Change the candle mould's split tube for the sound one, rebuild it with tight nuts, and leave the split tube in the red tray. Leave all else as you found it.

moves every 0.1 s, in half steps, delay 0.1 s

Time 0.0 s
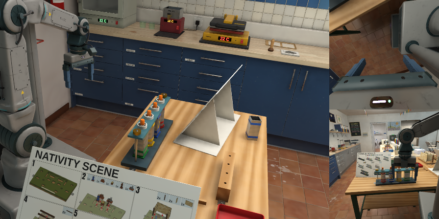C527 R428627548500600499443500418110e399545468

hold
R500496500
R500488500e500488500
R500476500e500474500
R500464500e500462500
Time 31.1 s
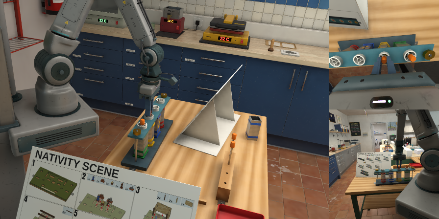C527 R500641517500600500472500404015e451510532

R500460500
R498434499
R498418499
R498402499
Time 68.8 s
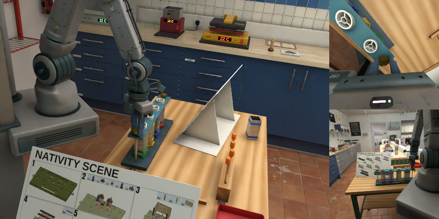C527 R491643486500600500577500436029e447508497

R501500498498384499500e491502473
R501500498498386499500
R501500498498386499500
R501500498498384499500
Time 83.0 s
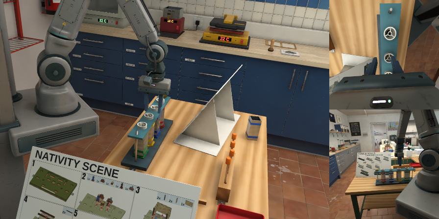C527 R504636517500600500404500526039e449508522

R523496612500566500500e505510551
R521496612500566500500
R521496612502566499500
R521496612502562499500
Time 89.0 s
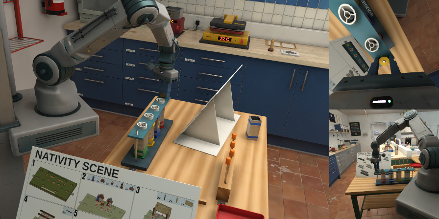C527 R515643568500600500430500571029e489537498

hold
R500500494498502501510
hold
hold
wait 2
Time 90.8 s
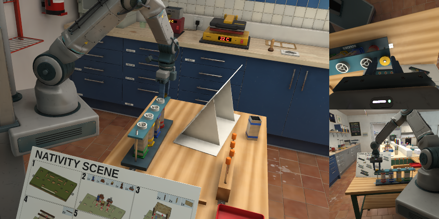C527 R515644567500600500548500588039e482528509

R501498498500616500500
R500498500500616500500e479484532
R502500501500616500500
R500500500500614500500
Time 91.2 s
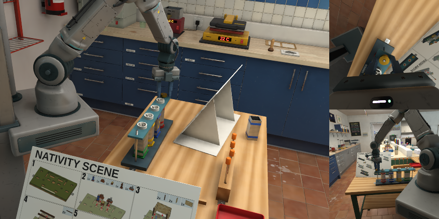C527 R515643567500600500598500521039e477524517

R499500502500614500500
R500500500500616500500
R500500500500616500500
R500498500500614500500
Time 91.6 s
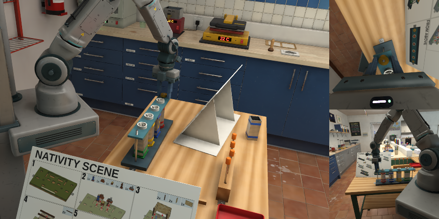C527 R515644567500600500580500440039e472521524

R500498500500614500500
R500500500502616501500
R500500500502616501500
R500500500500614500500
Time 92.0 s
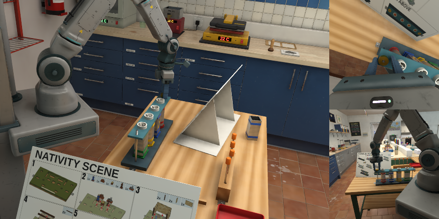C527 R515643567500600500508500400039e468519532

R499500502500614500500e484498529
R499500502500616500500
R499500498500616500500
R498500499500614500500
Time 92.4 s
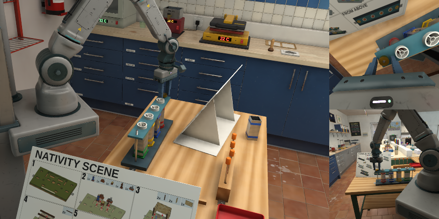C527 R515643567500600500430500428039e464519538

R500500500500614500500
R500500500500616500500
R500500500500616500500
R500500500502616501500e486504527
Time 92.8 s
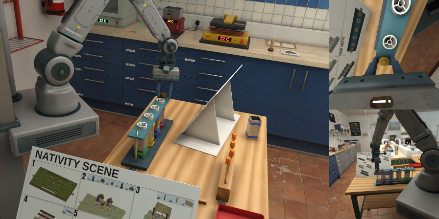C527 R515643567500600500400500505039e460519545

R500500500502614501500
R500500500500614500500
R499500502500614500500
R499500502500608500500e471518561
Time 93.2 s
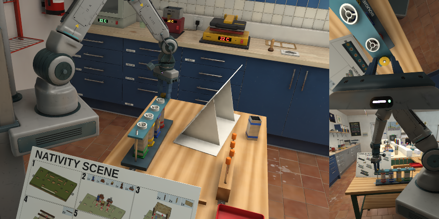C527 R515643567500600500446500584039e456521554

R500500500500568500500
R499500502500524500461
R501500498500504500500e495506511
Re492506512
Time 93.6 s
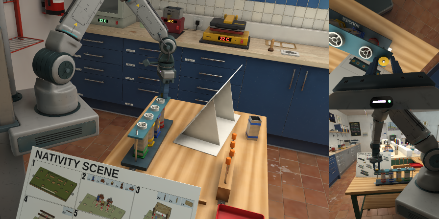C527 R515643567500600500475500597028e453522560

hold
hold
hold
R500500500498492499500e495504509
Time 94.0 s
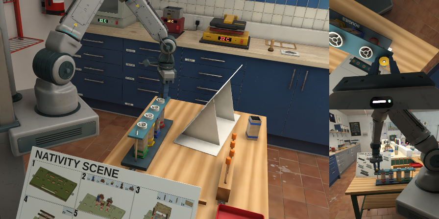C527 R515643567500600500475500597027e452523561

R500500500498452499500e503498497
R500500500498410499500
R500500500498388499500
R500500500498384499500
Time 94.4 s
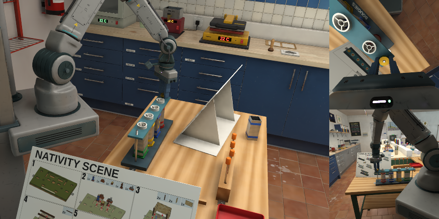C527 R515643567500600500436500577027e453522560

R500500500500384500500
R500500500501384498500
R500500500501384498500
R500500500501384498500
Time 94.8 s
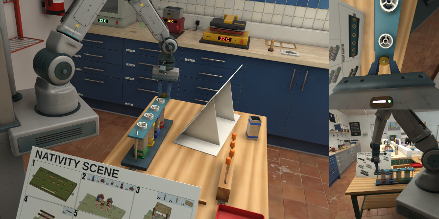C527 R515643567500600500400500502027e457520552

R500500500501386498500
R500500500501386498500
R500500500501384498500
R500500500501384498500
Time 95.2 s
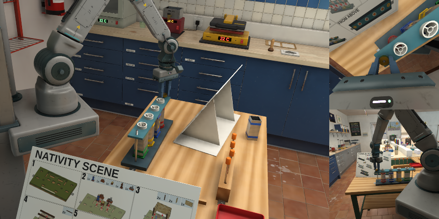C527 R515643567500600500432500426027e461519546

R498500499500384500500
R498500499500386500500
R498500499500386500500
R498500499500384500500
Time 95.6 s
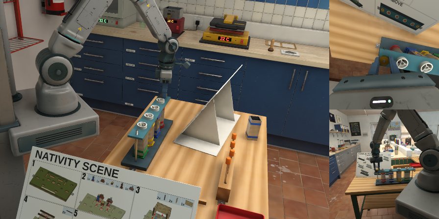C527 R515643568500600500521500402027e465519537

R499500498500384500500
R499500498500384500500e519504462
R499500498501384498500
R499500498501386498500
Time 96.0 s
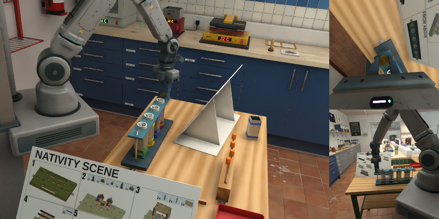C527 R515643568500600500588500452027e469519530

R499500498498386499500
R499500498498384499500
R499500498498384499500
R499500498498386499500
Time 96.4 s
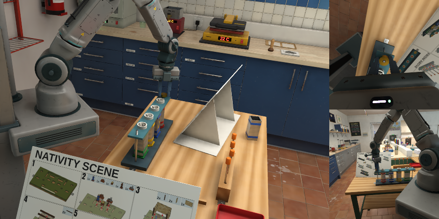C527 R515643568500600500594500534027e473521523

R499500498500386500500
R499500498500384500500
R501500498500384500500e526518459
R501500498500384500500
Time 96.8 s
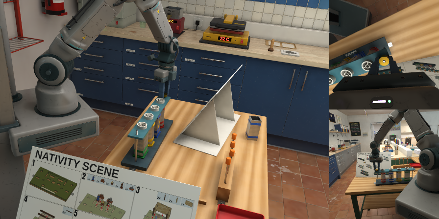C527 R515643568500600500536500593027e477524515

R501500498500384500500
R499500498498386499500e526528457
R499500498498386499500
R499500498500392500500
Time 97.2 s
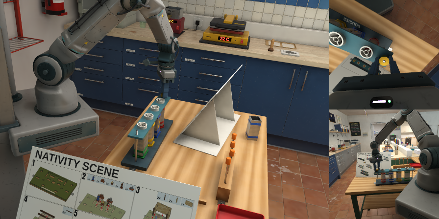C527 R515643568500600500454500589027e483530506

R501500498500432500500
R501500498500474500500
Re505504495
hold
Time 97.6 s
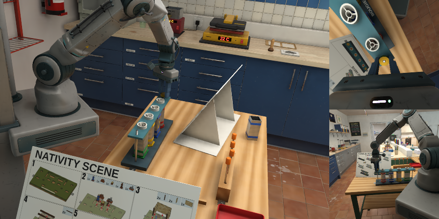C527 R515643568500600500429500570027e485532503

hold
R499500498500502500512
hold
hold
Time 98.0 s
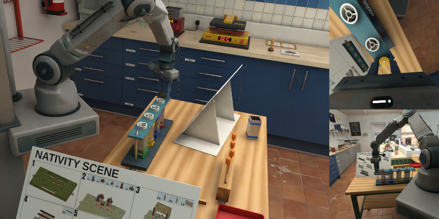C527 R515643567500600500429500571039e485532503

hold
R499500502
R499500502
R499500502500508500500
R500500500500546500500
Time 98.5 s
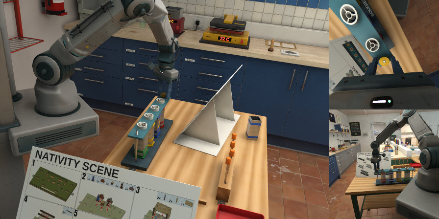C527 R515643568500600500430500571039e485532503

R500500500500590500500
R499498502500612500500
R499498502500614500500
R500500500500614500500
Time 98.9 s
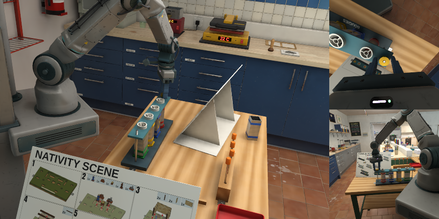C527 R515643568500600500497500600039e481527510

R500500500500616500500
R500500500500616500500
R501498498500616500500
R501498498500616500500
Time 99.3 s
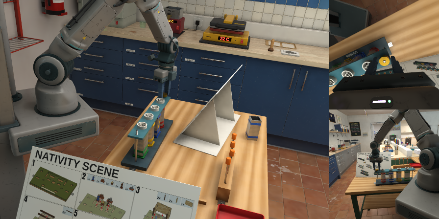C527 R515643568500600500566500575039e477523517

R500500500500616500500
R500500500500614500500
R500500500500614500500e482492528
R500498500500616500500
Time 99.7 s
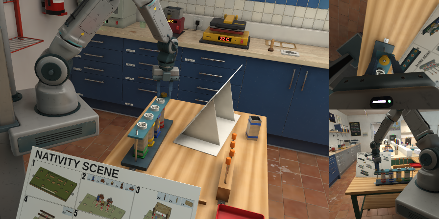C527 R515643567500600500600500500039e472520524

R500500500500616500500
R500500500500614500500
R500500500500614500500
R500498500500616500500
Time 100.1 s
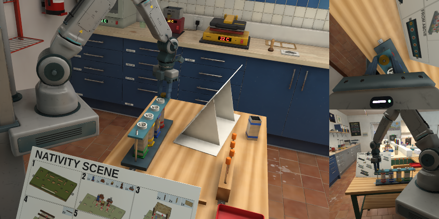C527 R515643567500600500558500418039e467519533

R500500500502616501500
R500500500502614501500
R500500500500614500500
R500500500500616500500
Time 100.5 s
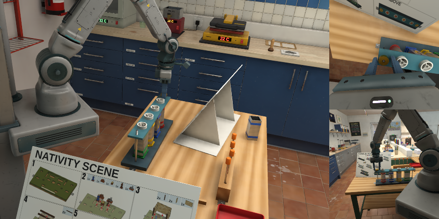C527 R515643567500600500487500401039e464518538

R500500500500616500500
R500500500500614500500
R500500500502614501500
R500500500502616501500
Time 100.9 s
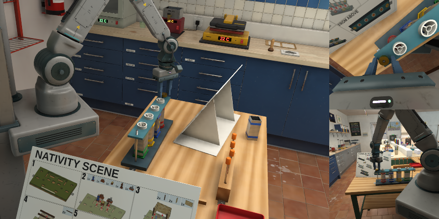C527 R515643567500600500417500444039e460519545

R500500500500616500500
R500500500500614500500e486506529
R500500500500614500500
R501500498500616500500
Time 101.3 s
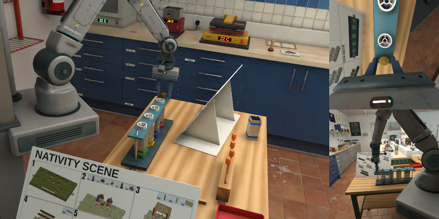C527 R515643567500600500403500526039e457520551

R499500502500616500500
R499500502502616501500
R500500500502606501500e480518544
R501500498500568500500
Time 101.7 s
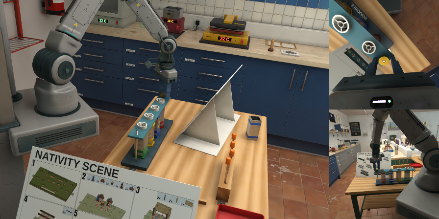C527 R515643567500600500456500590039e453522559

R499500502500526500461
Re495506509
hold
R500500500498498499500
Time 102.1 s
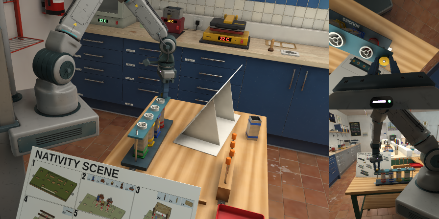C527 R515643567500600500475500597028e450524564

hold
Re495504509
R500500500500492500500
R500500500500452500500
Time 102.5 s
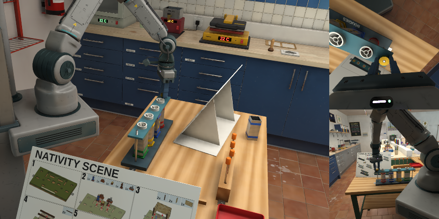C527 R515643567500600500474500597028e450524565

R500500500498410499500
R500500500498388499500
R500500500500384500500
R500500500500384500500
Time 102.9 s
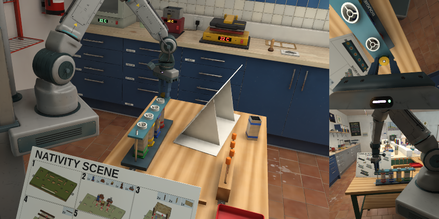C527 R515643567500600500415500552028e454522558

R500500500501386498500
R500500500501386498500
R500500500500384500500
R500500500500384500500
